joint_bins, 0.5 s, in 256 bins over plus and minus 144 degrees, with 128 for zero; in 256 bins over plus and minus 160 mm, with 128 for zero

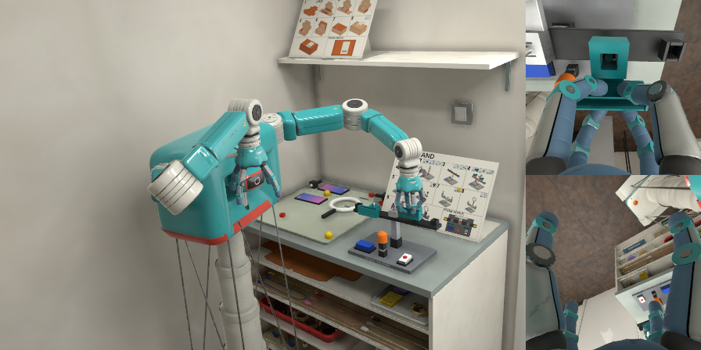R joints 92 66 -44 128 124 -108 1, 285 -209 453, 0 0 -100, 0 100 0, 126, tips 0 -73 123, 72 0 123, 0 72 123, -72 0 123. L joints 79 60 -86 82 -84 72 70, 536 322 199, 4 -3 -100, 84 55 2, 20, tips 0 15 122, 17 0 122, 0 -18 122, -19 0 123. Torso joints 566. Base. Camera 1040 -1264 961, -53 78 -34, 84 53 -11

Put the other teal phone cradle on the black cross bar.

128 128 128 128 128 128 128 255 128 128 128 128 128 128 128 128 128 128 128 128 128 128 128 128 128 128 128 10 128 128 129 127 129 128 128 128 128 128 128 128 128 128 128 128
